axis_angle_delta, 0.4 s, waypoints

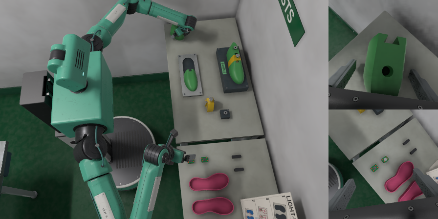R 441 -275 1097, 49 19 -85, 79 -50 34, 110. L 546 600 828, -27 43 -86, 85 53 0, 101. Base. Camera 391 -539 2203, 0 40 -92, 99 -11 -5

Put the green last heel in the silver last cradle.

right position: 0.0 0.0 0.0; rotation: 0.97 -0.24 -0.03 0.1
left position: 0.0 0.0 0.0; gripper: 5.3
base: 0.0 0.0 0.0
